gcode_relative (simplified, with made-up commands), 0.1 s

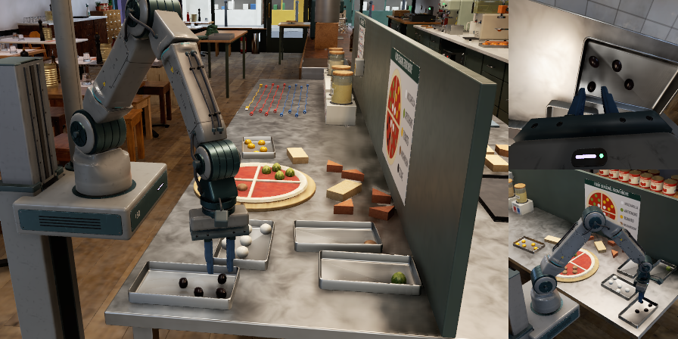R 434 -324 43, 0 0 -100, -94 -33 0, 29. Base. Camera 607 -1195 564, -11 94 -34, 99 12 0

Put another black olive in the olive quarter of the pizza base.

G91 G1 X0.1 Y-0.3 Z-1.3 A0.0 B0.0 C-1.5 S29.0
